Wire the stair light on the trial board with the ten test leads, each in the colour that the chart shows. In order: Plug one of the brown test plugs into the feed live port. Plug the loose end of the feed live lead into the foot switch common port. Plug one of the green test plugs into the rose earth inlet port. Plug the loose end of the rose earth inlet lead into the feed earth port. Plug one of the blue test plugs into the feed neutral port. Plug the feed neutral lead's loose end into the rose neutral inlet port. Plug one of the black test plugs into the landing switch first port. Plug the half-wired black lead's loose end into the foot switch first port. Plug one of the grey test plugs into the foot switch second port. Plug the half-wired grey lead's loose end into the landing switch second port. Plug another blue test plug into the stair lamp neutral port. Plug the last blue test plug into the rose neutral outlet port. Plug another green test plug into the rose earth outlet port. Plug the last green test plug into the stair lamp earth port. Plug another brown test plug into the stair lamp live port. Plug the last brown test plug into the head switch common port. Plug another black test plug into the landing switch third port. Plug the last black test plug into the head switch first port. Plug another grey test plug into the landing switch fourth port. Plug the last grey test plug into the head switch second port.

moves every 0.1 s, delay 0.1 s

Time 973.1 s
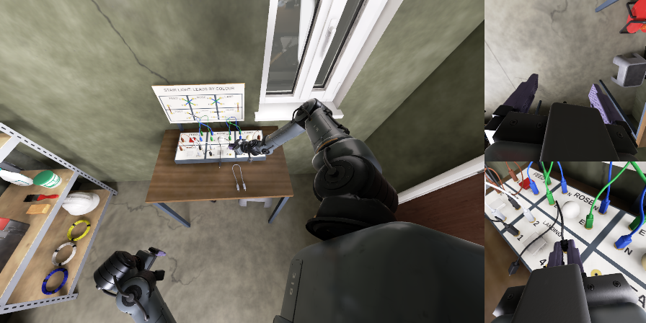C557 R481703409434557549560500580012e561597359 L418682248500600500536500593094e480647186 E431557

hold
hold
R501507500
R501503500
R501502500
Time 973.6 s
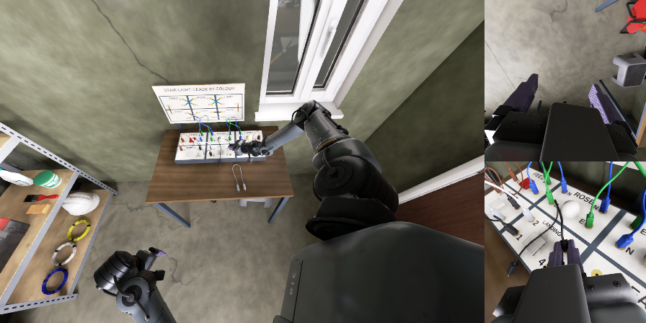C557 R481702409435558549560500580012e562597359 L418682248500600500536500593094e480647186 E431557

hold
hold
R501502500499500499510
R501502500499500499509
hold
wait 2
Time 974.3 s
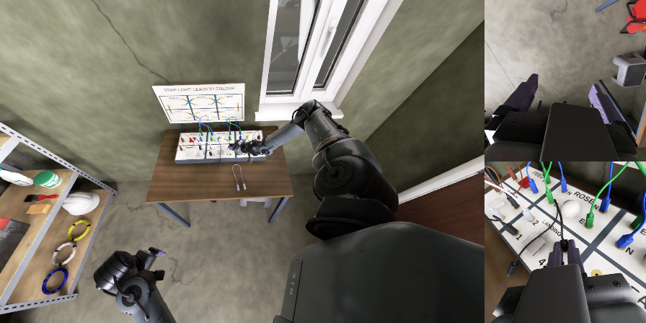C557 R482703409435558549560500580021e561597359 L418682248500600500536500593094e480647186 E431557

hold
R504495497
R511486491
R513481485496504498507
R507479481489510495500
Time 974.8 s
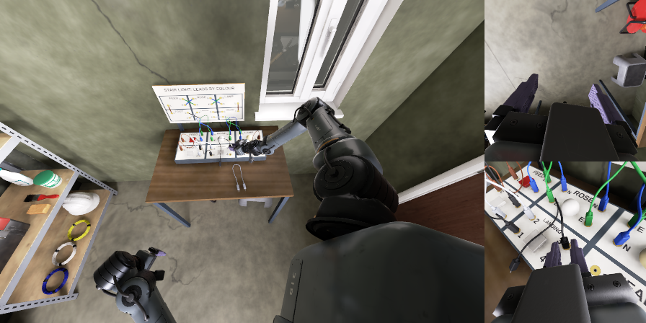C557 R485699407436559549561500579021e566590360 L418682248500600500536500593094e480647186 E431557

R496481479484515493500
R489486480481517492500
R485491481480519491500
R485494484480519491500
R484497485479519491500
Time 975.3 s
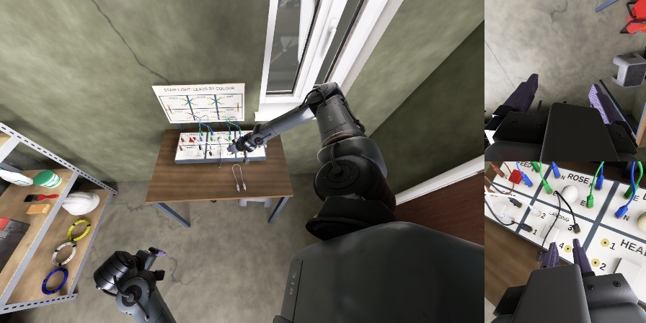C557 R481691396460581542582512556028e565583362 L418682248500600500536500593094e480647186 E431557

R484500486479520490500e463509503
R484503487479520490500e457511501
R484505489479519490500e456515497
R485508488479519490500e453517493
R484510488479520491500e447517490
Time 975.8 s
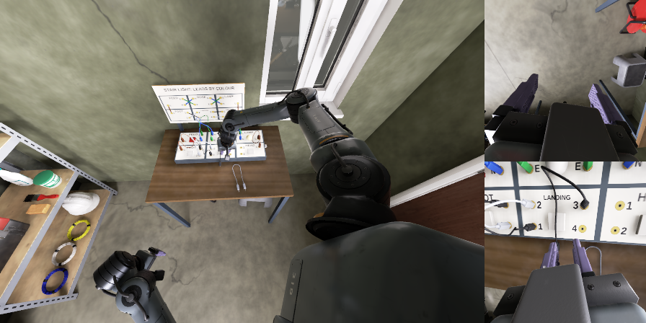C557 R473693389486598516598511518028e543591361 L418682248500600500536500593094e480647186 E431557

R485509490481518492500
R488509492484515492500
R492506494489510494500
R496503497495505498500
hold
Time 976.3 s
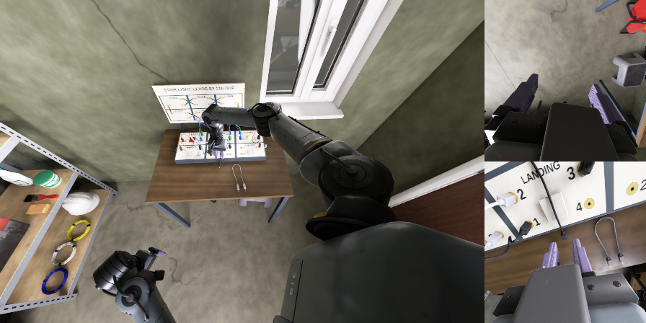C557 R466697384500599488599499489028e520596354 L417681248500600500536500593094e480647186 E431557

R502500502
hold
hold
R499512499499499500500
R498523497498498501500
